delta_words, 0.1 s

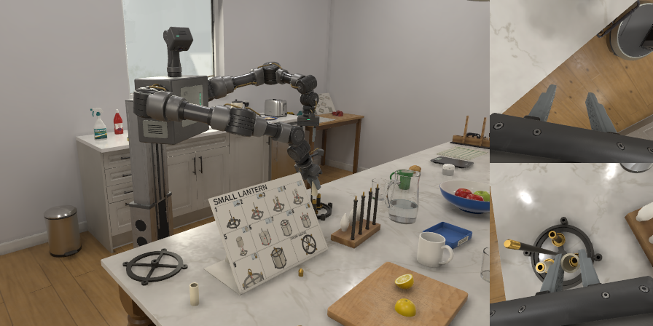R 307 541 1552, 42 85 31, 58 0 -81, 24. L 327 412 1919, 0 100 0, -98 0 20, 50. Base. Camera 683, 0 27 96, 100 0 0

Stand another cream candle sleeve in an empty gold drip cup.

R right 3 down 4 away 1 tipaway 0 close 24 L left 1 near 1 tipaway 0 B500500500
